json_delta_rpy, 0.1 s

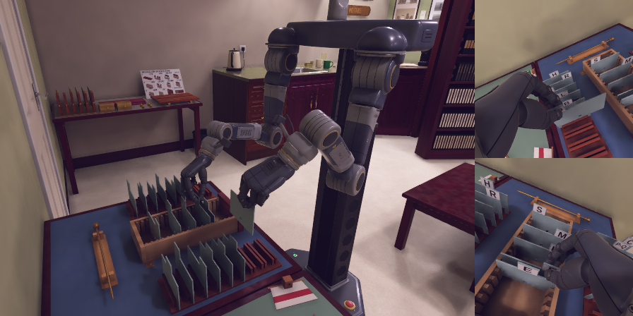R 526 -39 97, 6 33 -94, 100 -5 5, 3, tips 15 37 125, 24 55 126, 7 55 125, -10 43 56, -22 42 51. L 495 229 217, 4 -32 -95, -100 0 -5, 0, tips 15 -41 125, 23 -53 126, 7 -54 125, -10 -42 56, -22 -42 51. Base. Camera 844 758 600, -47 -79 -39, -86 50 1

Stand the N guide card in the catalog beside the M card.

{"right": {"position": {"x": 0.0, "y": 0.3, "z": 6.2}, "grip": 0.13, "thumb": {"thumb_x": 0.0, "thumb_y": -1.7, "thumb_z": -0.1}, "index": {"index_x": 0.0, "index_y": 3.7, "index_z": -0.1}, "middle": {"middle_x": 0.0, "middle_y": 2.8, "middle_z": -0.1}, "ring": {"ring_x": 0.1, "ring_y": -2.2, "ring_z": 3.1}, "little": {"little_x": 0.6, "little_y": -2.1, "little_z": 1.9}}, "left": {"position": {"x": 10.6, "y": -15.1, "z": 8.7}, "rotation": {"roll": 0.9, "pitch": 0.1, "yaw": -0.1}, "grip": 0.01}}
